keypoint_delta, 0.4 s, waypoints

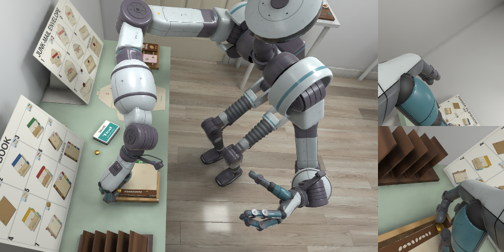R -116 941 361, -1 100 1, -75 0 -66, 0, tips 16 42 133, 35 68 136, 9 55 94. L 303 740 295, -95 -8 30, 29 13 95, 119, tips 21 13 152, 30 -130 154, 6 -130 154. Base. Camera 1773, 12 81 58, 99 -15 0

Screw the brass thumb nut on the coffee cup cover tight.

R500501500504499503496499497t498496500i503504500m500500499 B500500500
